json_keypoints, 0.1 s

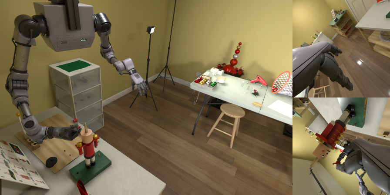R 437 -190 250, 45 63 63, 33 54 -78, 2, tips 15 34 125, 21 57 126, 5 45 63, -12 43 55, -28 40 51. L 306 344 240, 10 12 -99, -99 6 -9, 96, tips 15 12 123, 26 -105 124, 5 -106 125, -16 -106 122, -40 -102 103. Base. Camera 1180 -451 898, -60 61 -51, 68 73 7
{"right": {"points": [382.5, -265.6, 174.8, 433.1, -195.5, 258.7, 440.3, -183.8, 241.8], "thumb": [15.0, 33.7, 124.7], "index": [21.2, 56.5, 126.0], "middle": [5.0, 44.5, 63.0], "ring": [-11.8, 43.1, 55.5], "little": [-27.7, 39.8, 50.6]}, "left": {"points": [294.6, 330.4, 358.2, 248.6, 347.6, 234.3, 364.0, 341.2, 244.9], "thumb": [15.0, 12.0, 123.1], "index": [25.9, -105.4, 124.4], "middle": [5.0, -106.2, 125.3], "ring": [-16.1, -106.3, 121.7], "little": [-39.7, -102.0, 103.2]}, "base": [0.0, 0.0, 0.000]}

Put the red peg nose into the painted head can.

{"right": {"points": [370.4, -255.8, 177.2, 438.6, -198.5, 258.3, 441.2, -184.8, 243.9], "thumb": [17.2, 43.5, 121.8], "index": [20.3, 46.6, 122.4], "middle": [5.0, 44.5, 62.9], "ring": [-11.6, 42.2, 56.2], "little": [-27.4, 39.4, 50.8]}, "left": {"points": [294.5, 330.3, 358.2, 248.5, 347.6, 234.3, 363.8, 341.2, 244.9]}, "base": [0.0, 0.3, 0.000]}
